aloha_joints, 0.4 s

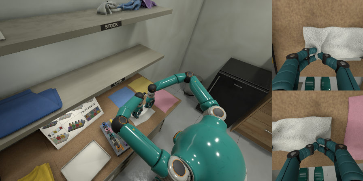R joints 123 56 -96 98 -77 74 -24, 519 -110 64, 0 0 -100, -1 -100 0, 0, tips 0 -5 142, 12 7 145, -12 6 144. L joints 125 43 -95 91 -75 74 -20, 518 31 65, 0 0 -100, 0 -100 0, 0, tips 0 8 143, 12 -10 145, -12 -9 144. Torso joints 394. Base. Camera 115 475 949, 50 -51 -70, -68 -73 5
[2.176, 0.758, -1.663, 1.580, -1.316, 1.298, -0.343, 0.00, 0.000, 0.008, 0.143, 0.012, -0.010, 0.145, -0.012, -0.009, 0.144, 2.138, 0.970, -1.670, 1.710, -1.349, 1.295, -0.423, 0.00, 0.000, -0.005, 0.142, 0.012, 0.007, 0.145, -0.012, 0.006, 0.144, 0.394, 0.000, 0.000, 0.000]

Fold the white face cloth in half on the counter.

[2.155, 0.769, -1.678, 1.672, -1.356, 1.259, -0.292, 0.00, 0.000, -0.006, 0.136, 0.012, 0.002, 0.139, -0.012, 0.002, 0.139, 2.117, 0.988, -1.686, 1.816, -1.394, 1.251, -0.311, 0.00, 0.000, 0.012, 0.132, 0.012, -0.009, 0.137, -0.012, -0.008, 0.138, 0.394, 0.000, 0.000, 0.000]
